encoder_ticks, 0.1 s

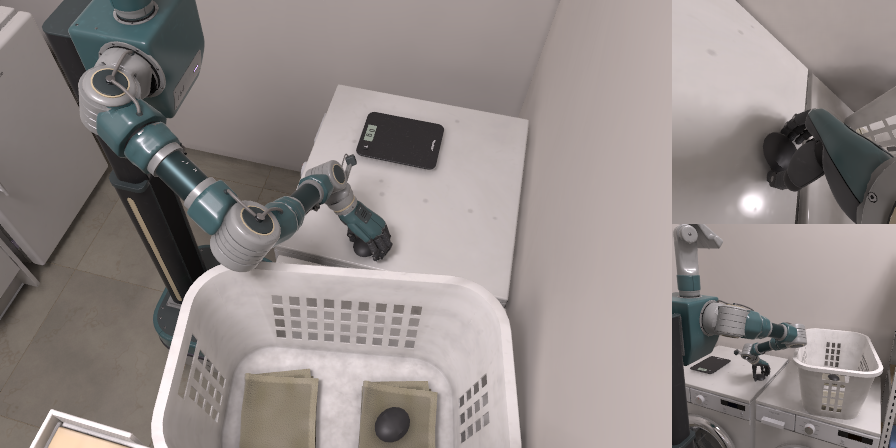R joints 69 27 -112 98 -155 72 -76, 521 -42 15, 0 -7 -100, 99 -15 1, 59, tips 15 9 124, 21 84 126, 4 83 125, -13 84 122, -28 83 109. Torso joints 828. Camera 652 -788 1194, -15 55 -82, 96 27 0
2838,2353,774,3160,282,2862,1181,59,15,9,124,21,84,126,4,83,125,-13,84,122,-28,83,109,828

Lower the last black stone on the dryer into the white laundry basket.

2837,2352,773,3159,280,2862,1182,44,15,15,124,21,82,126,5,83,125,-13,80,122,-28,81,109,828
